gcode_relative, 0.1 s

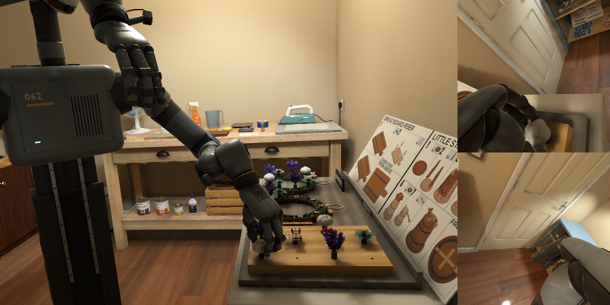R 501 65 429, 0 0 -100, 100 0 0, 96, tips 17 -13 122, 29 106 123, 6 107 125, -18 107 121. L 522 303 72, -1 2 -100, -100 -5 1, 30, tips 16 -25 123, 26 -74 124, 6 -70 123, -13 -40 64. Base. Camera 1076 -143 449, -81 54 -21, 57 82 -7

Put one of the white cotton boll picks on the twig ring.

T2 G91 G1 X0.0 Y0.0 Z0.0 A0.0 B0.0 C0.0 S13.0
T2 M100 (thumb) 0.1 3.8 2.1
T2 M100 (middle) 0.0 -0.7 1.6
